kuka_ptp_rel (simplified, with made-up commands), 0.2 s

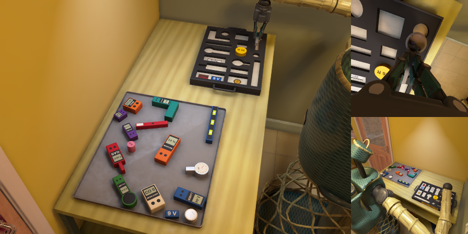R joints 129 100 58 117 88 98 100, 495 -620 910, 0 1 -100, -99 -15 0, 13. Torso joints 579. Base. Camera 326 936 1899, 26 -63 -73, -93 -38 0

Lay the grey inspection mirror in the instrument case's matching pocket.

PTP_REL {A1 -0.13, A2 1.50, A3 -0.83, A4 -1.41, A5 -1.53, A6 -0.48, A7 -2.33}
GRIP(9.8)
SET_torso({t1 1.2})
